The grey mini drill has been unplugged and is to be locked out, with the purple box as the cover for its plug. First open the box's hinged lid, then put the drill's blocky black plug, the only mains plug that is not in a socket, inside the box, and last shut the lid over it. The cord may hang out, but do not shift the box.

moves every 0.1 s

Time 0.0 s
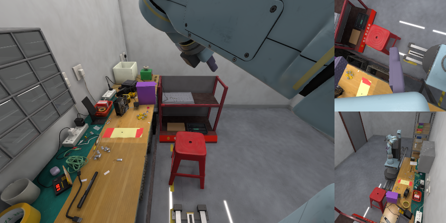C536 R534529336560568542549510413072e548524253

hold
R500499500
R500495500e500495500
R500490500e500489500
R500486500e500484500
R500482500e500481500
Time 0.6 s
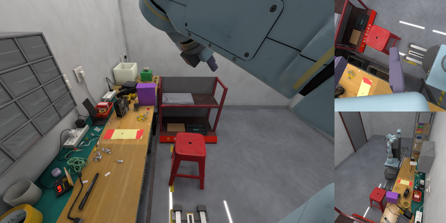C536 R534529336560569542549510413072e548524254

R500477500e500479501
R500473500e499479502
R500474500e499479501
R500478500e500479500
R500480500e500479500
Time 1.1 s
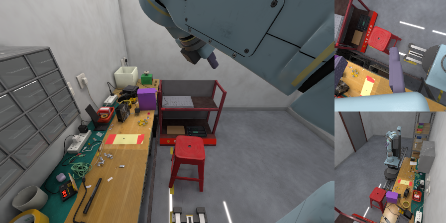C536 R534527336560569542549510413072e548524254

R500480500e500479500
R500479500e500479500
R500480500e500479499
R500480500e500479499
R500478500e500479500
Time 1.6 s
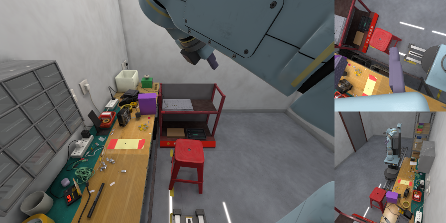C536 R534527336560569542549510413072e548523254

R500479500e500479500
R500480500e500479500
R500479500e500479500
R500478500e500479500
R500479500e500479500
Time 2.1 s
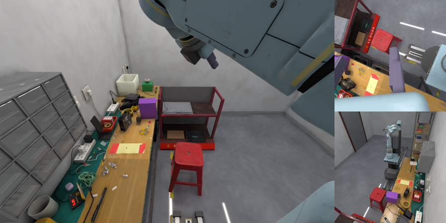C536 R534527336560569542549510413072e548524254

R500480500e500479500
R500480500e500480500
R500479500e500480500
R500480500e500480500
R500482500e501480499
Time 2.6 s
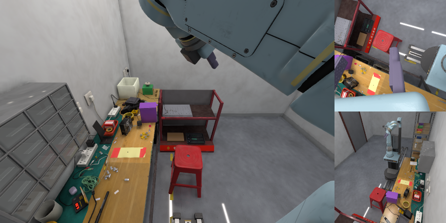C536 R534527336560569542549510413072e548524254

R500481500e501480499
R500482500e501479499
R500486500e501480498
R500491500e501487498
hold
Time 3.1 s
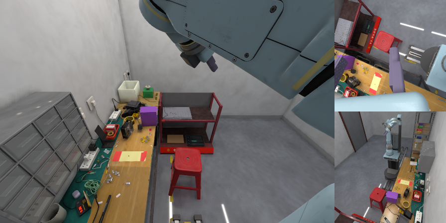C536 R534529336560568542549510413072e548524253

hold
hold
hold
hold
B506500505
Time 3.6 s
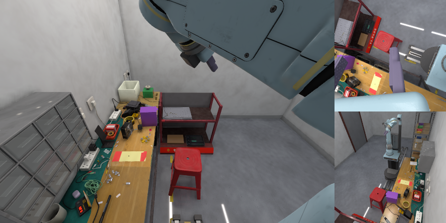C536 R534529336560568542549510413072e548524253

B516500515
B529500527
B540499537
B549498545
B555496552
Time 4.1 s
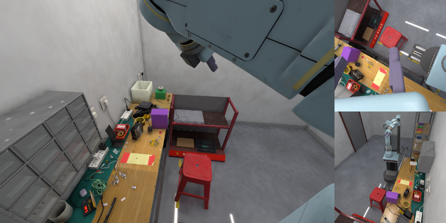C536 R534529336560568542549510413072e548524251

B559493556
B560491557
B558489557
B552487553
B545486547
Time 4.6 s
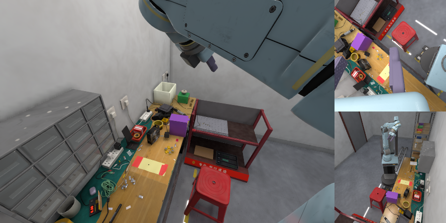C536 R534529336560568542549510413072e547524251

B536488538
B526491528
B515494517
B506497507
hold
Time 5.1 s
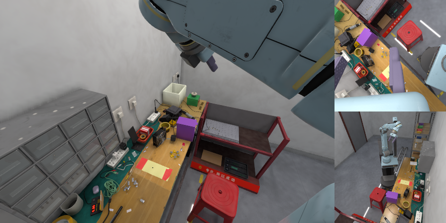C536 R534529336560569542549510413072e548524253

hold
hold
hold
R501502501501501501500
R504511508508508508500
R508520515516516516500
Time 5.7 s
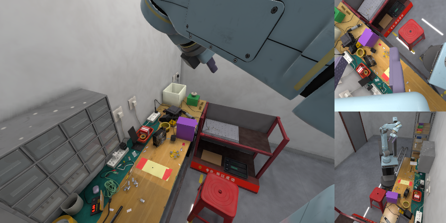C536 R535531337558569542544517412072e549524253

R511524518519519520500
R511526519520521521500
R511528520521523523500
R511529521521524524500
R512529521520525526500
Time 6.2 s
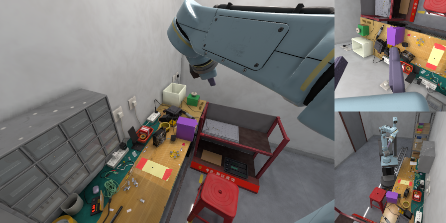C536 R541546348547574548492557418072e551524252

R512530522519526527500
R513532523519528528500
R513533524519529530500
R514534525518531532500
R514535526516532534500
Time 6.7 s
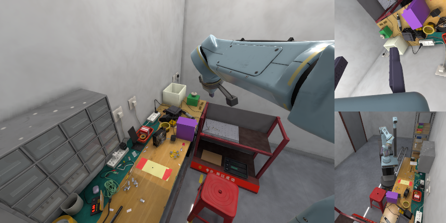C536 R548563361531579553425555463072e551524255

R514537527515533535500
R515536527513534535500
R514536527511535536500
R514536526510534536500
R514535525508533535500
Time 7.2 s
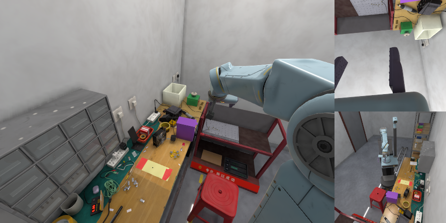C536 R555583376513581558404495528072e548524267

R514533525505532535500
R513532525503531534500
R513532524502531533500
R513533524501532535500
R513535525499532537500
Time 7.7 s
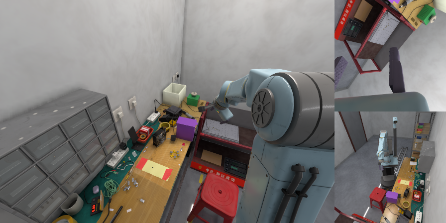C536 R563601389495580560458444571072e549528286

R514536526497533538500
R514535526495532537500
R513535526493532538500
R513535526491532538500
R513535527489531538500
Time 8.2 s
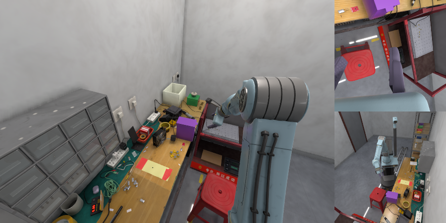C536 R571621403477576560547455576072e557539309

R513535527488531538500
R513535526486530537500
R511535525484530537500
R507535525483529537500
R502534524481528537500
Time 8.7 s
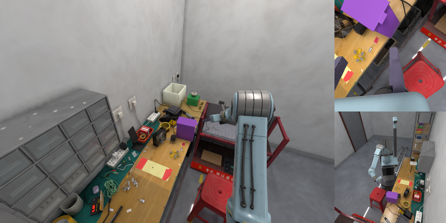C536 R577640418459570558590524536072e565558330

R495533522479528537500
R488532520477527536500
R482529518480522531500
R479528517486515521500
R481522513492508511500
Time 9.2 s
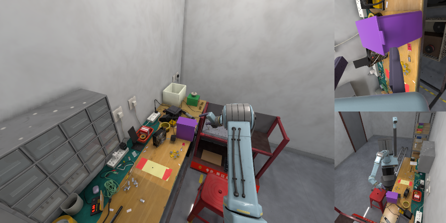C536 R571657429444562555563575481072e567578343

R489511506497503504500
hold
hold
hold
R492508504500499500500
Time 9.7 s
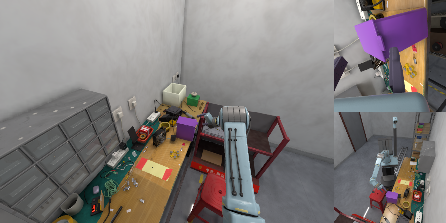C536 R568660430443561555560577477072e566581345

R484515508500498500500
R480518510500497500500
R483514508
R487509506500499500500
R491502504
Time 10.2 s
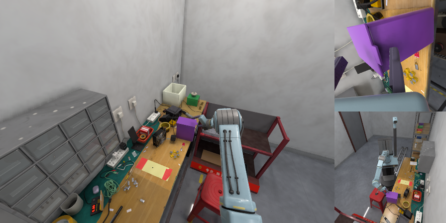C536 R560667434441561553560577479072e563587348

R496492501
R499483500500500499500
R498475500500500497500
R496469502499500496500
R492464503499499494500
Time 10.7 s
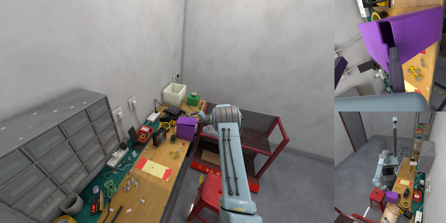C536 R558657435443563552563574478072e559581346

R488461505500499491500
R482461506500498489500
R477463508500497488500
R472469511500497487500
R467474512501497486500
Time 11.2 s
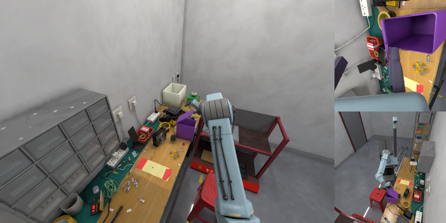C536 R547637439455574550578560481072e545571341

R464480513501496486500
R463484513501496487500
R466489512500496489500
R469492510499496490500
R475495509499497492500
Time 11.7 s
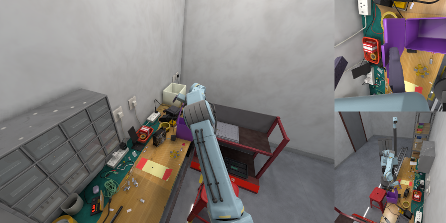C536 R529629445470582548591541488072e530575341

R480498507500499494500
R489500504500500496500
hold
hold
hold
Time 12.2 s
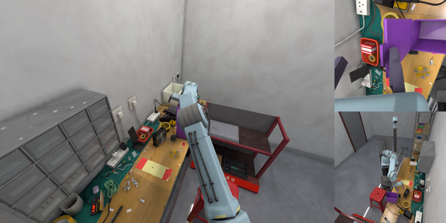C536 R523629447474584547593535489072e526578342

R500499485501500499500
R499499470502500497500
R497500459503499496500e480462467
R498507457503499494500e481464466
R498518461504500492500
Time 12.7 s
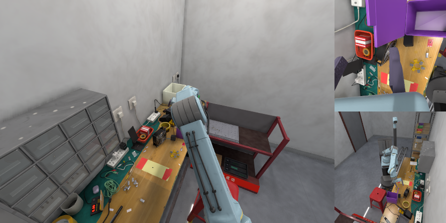C536 R523630431479584551595530491072e519563329

R497530469506500491500
R495543478506500490500
R495547485507500489500
R497540489506500490500
R500525494503500494500
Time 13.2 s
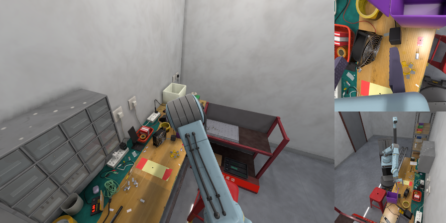C536 R520650420494579560599513493072e516560325

R500514497502500497500
R499512499501500498500
R499514498501500498500
R499513498501499498500e537500512
R501510498501500498500e538501511
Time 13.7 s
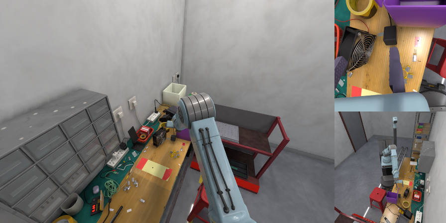C536 R520658419498578562599508493072e527560330

R499509499502500498500e528504510
R498518500502500497500e523511514
R499531502503499497500e521522520
R500540504503499497500e517530524
R501541505503500496500e511533523
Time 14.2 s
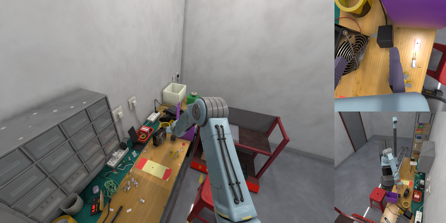C536 R520671419502575566600503494072e539569339

R501531504
R500516502
hold
hold
hold
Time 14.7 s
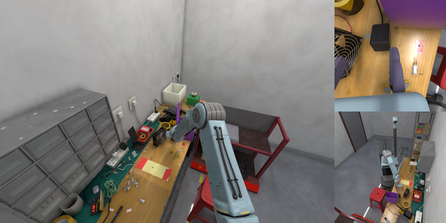C536 R520679421504574567600500494072e541576344

R501512505504500499500
R502524511507500499500
R502527514505500500500
R501520513
R499515510
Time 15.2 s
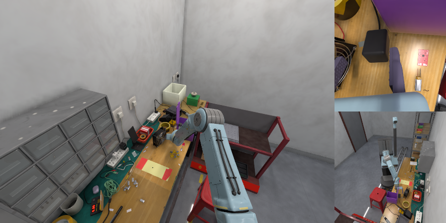C536 R521689426505570572600500494072e544587349

R500512509
R500506505
hold
hold
hold
R500500500500500500460
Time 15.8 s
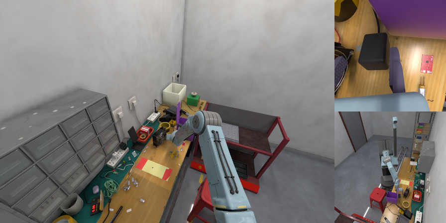C536 R521692428504570572600500494072e543591351

R500500500500500500460
R500500500500500500460
R500500500500500500460
R500500500500500500460
R501500500500500500460
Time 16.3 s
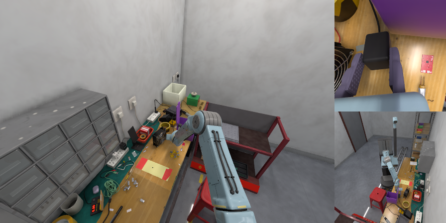C536 R521692428504570572600500494040e543591351

hold
R500500500
R499497500
R499481498
R500465494
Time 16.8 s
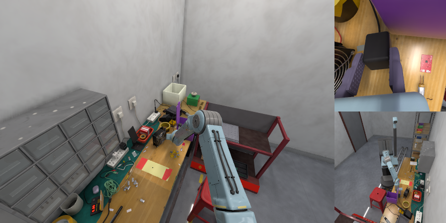C536 R521691428504570572600500494039e543588349

R499458484498500501500
R498462475495501502500
R497468464493502503500
R496474456491503503500
R496477452490503504500
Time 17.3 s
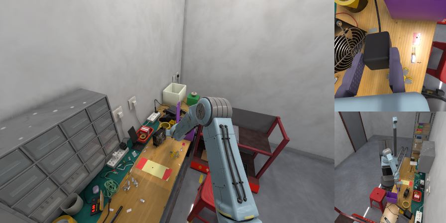C536 R520671415503575566600503492039e541566337

R495478451489503504500
R496478450489503504500
R495478451490503504500
R496481457491503504500
R496484464492502503500e499479475
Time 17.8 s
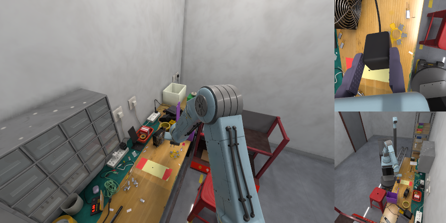C536 R517658387499587550598509485039e535547319

R496485466492502503500e517482481
R497483462492502503500e527482480
R497481458491502503500
R497487470494501502500
hold
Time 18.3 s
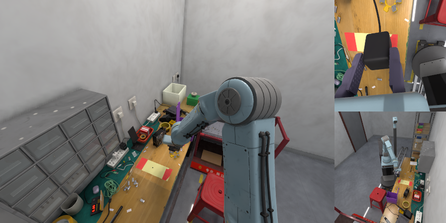C536 R515650368496592538597512481039e545538308

R499501499
R500500500499500501500
hold
hold
hold
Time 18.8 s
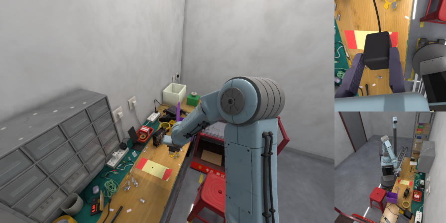C536 R515650367495593537597512481039e546538307

hold
R510494519500501500500
R519487537500502501500
R524485544
R523484543500501502500
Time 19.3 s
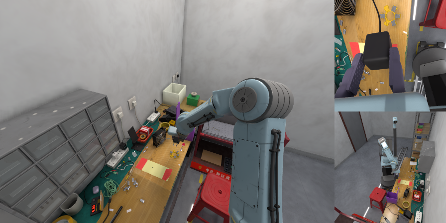C536 R523645382495593537597513479039e555541312

R523484543500501502500
R524484544500502501500
R522485544500502501500
R521486543
R521488544501501502500e521525520
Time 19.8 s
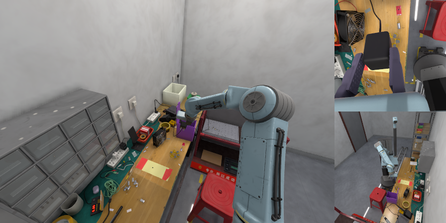C536 R535636406494593536596515476039e569551321

R518489545501502502500e521530524
R515492545e518535527
R511495545500501501500e510537529
R509498545500501501500e504541530
R507501545500501501500e496543530
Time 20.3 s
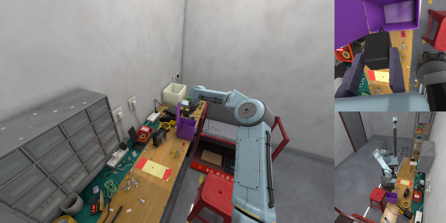C536 R542634430492593536595518474039e576570336

R506509540498501502500e491547530
R504518532495501502500e488552529
R503529519493501503500e491550524
R502533509492500503500e492544518
R502521502494500502500e495526510
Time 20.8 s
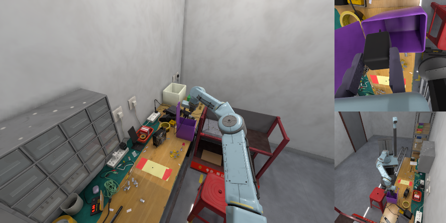C536 R544646442488596525594519471039e571596350

hold
hold
hold
hold
hold
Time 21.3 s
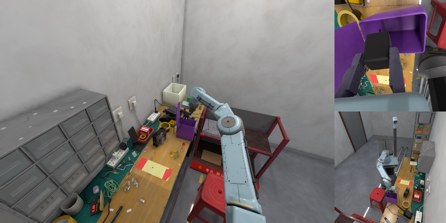C536 R544647442488596524594519470039e571598351

hold
hold
R498506502500502500500
R497514504500503500500
R498524504498502501500
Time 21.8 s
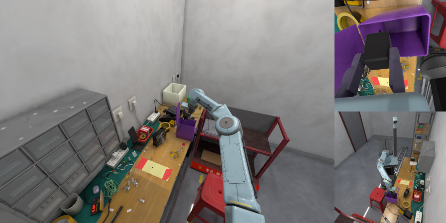C536 R543650443489596524593519468039e570600351

R501530502497501501500
R501532502496500501500e494528507
R500532502496500502500e492532508
R501534502495500502500
R501532502496500502500
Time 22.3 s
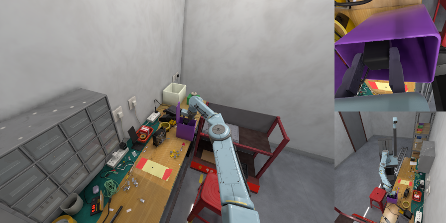C536 R544668444485598516592519466039e565615355

R500529501497500501500
R501525501498500500500
R500522501
R499520500
R500518500
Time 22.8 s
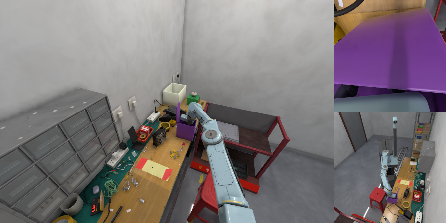C536 R544681444485598513592519466039e559625356

R501517500
R500511500
hold
hold
hold
R500500500500500500514
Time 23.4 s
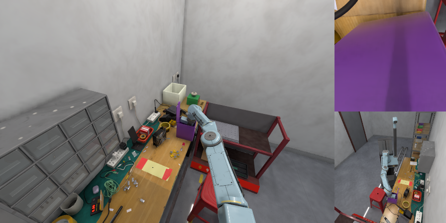C536 R544685444485598513592519466039e559628356

hold
hold
hold
R500498500
R500489500
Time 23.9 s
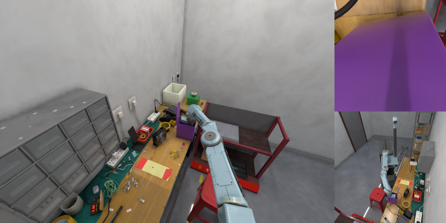C536 R544685444485598513592519466053e559628356

R500478500
R500472500
R499470500501500500500
R499466499504500499500e523475497
R499460496506500498500
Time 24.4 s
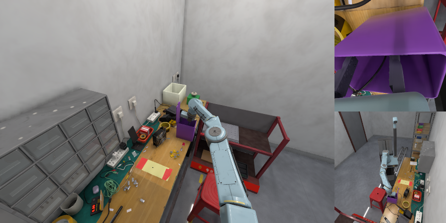C536 R544670444486598516592519466053e564618355

R500459492507500496500
R499464487508500494500
R500475479507501492500
R501487473506502491500
R501493469505502489500
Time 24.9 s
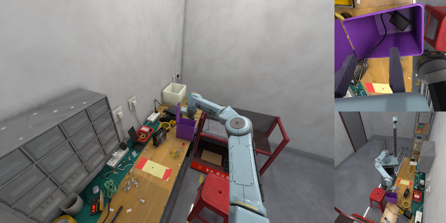C536 R544654435498596529594512467053e580597348

R501494464505502488500
R501495467505501489500e506466483
R500498481503501494500e503483491
R500500495500500498500
R500501500
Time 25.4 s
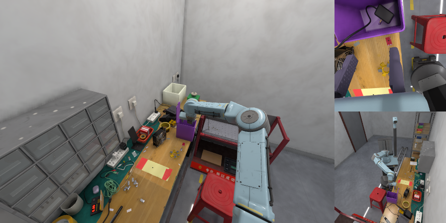C536 R544652423513593535594500465053e583583341

hold
R501500500502500497519
R503501500507499488500
R505502499510499481500
R506502499511498478500e477487501
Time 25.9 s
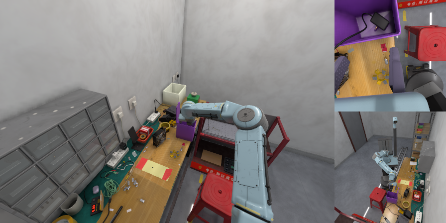C536 R546653423527586543593488465072e579579341

R505502500511498477500e477493503
R502503501511497477500
R498504503509495477500
R496504505507494476500
R492503506505494476500e471511511
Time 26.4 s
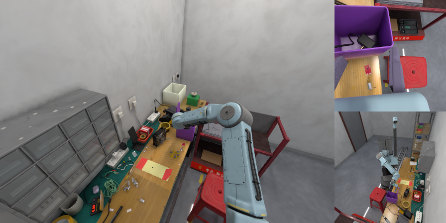C536 R546654424555558560583455467072e564579344

R488500506503492476500e473512510
R486496507501491477500e474510507
R484493507500490477500e476508505
R483492507500490477500e477507504
R483490507500490477500e480506503
